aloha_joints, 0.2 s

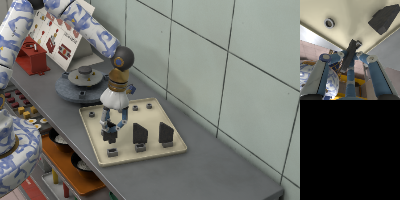R joints -23 41 -63 115 38 62 49, 391 -162 96, -16 6 -99, -33 -94 0, 6, tips 0 -16 147, 7 7 143, -6 7 143. Torso joints 527. Base. Camera -466 -1195 1040, 60 60 -53, 72 -69 4
[-0.409, 0.712, -1.108, 2.003, 0.667, 1.074, 0.858, 0.05, 0.000, -0.016, 0.147, 0.007, 0.007, 0.143, -0.006, 0.007, 0.143, 0.527, 0.000, 0.000, 0.000]

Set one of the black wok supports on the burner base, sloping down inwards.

[-0.489, 0.663, -1.090, 1.963, 0.627, 1.092, 0.759, 0.03, 0.000, 0.008, 0.133, -0.004, -0.010, 0.132, 0.005, -0.010, 0.132, 0.527, 0.000, 0.000, 0.000]
